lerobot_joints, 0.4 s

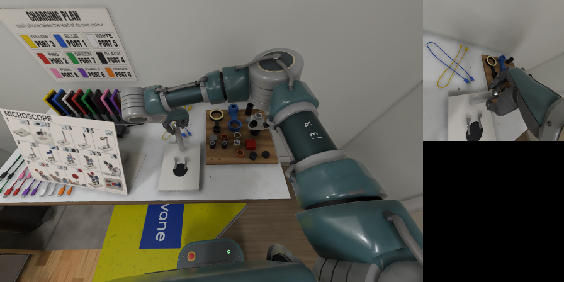R joints 93 3 -103 91 64 -101 130, 523 78 176, 0 -1 -100, 74 -68 1, 27, tips 13 24 124, 23 67 126, 6 65 125, -10 43 56, -22 42 51. Torso joints 686. Base. Head -6 55. Camera 120 -13 640, 58 -6 -81, -10 -99 0
{"j1.pos": 92.9, "j2.pos": 3.4, "j3.pos": -103.4, "j4.pos": 90.8, "j5.pos": 64.4, "j6.pos": -101.5, "j7.pos": 129.7, "grip.pos": 28, "thumb_x.pos": 13.5, "thumb_y.pos": 23.8, "thumb_z.pos": 123.9, "index_x.pos": 23.3, "index_y.pos": 66.7, "index_z.pos": 125.5, "middle_x.pos": 5.6, "middle_y.pos": 65.2, "middle_z.pos": 124.5, "ring_x.pos": -10.1, "ring_y.pos": 42.9, "ring_z.pos": 56.0, "little_x.pos": -22.1, "little_y.pos": 42.1, "little_z.pos": 51.0, "t1.pos": 686.2, "forward.pos": 0.0, "left.pos": 0.0, "turn_left.pos": 0.0, "pan.pos": -5.9, "tilt.pos": 54.6}

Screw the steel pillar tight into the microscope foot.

{"j1.pos": 96.6, "j2.pos": 17.8, "j3.pos": -107.1, "j4.pos": 105.7, "j5.pos": 53.8, "j6.pos": -70.5, "j7.pos": 90.0, "grip.pos": 29, "thumb_x.pos": 14.4, "thumb_y.pos": 24.6, "thumb_z.pos": 124.8, "index_x.pos": 23.3, "index_y.pos": 67.7, "index_z.pos": 125.5, "middle_x.pos": 6.6, "middle_y.pos": 67.8, "middle_z.pos": 125.5, "ring_x.pos": -10.0, "ring_y.pos": 41.0, "ring_z.pos": 62.2, "little_x.pos": -21.7, "little_y.pos": 40.2, "little_z.pos": 56.7, "t1.pos": 683.7, "forward.pos": 0.1, "left.pos": 0.3, "turn_left.pos": 0.0, "pan.pos": -5.9, "tilt.pos": 54.6}
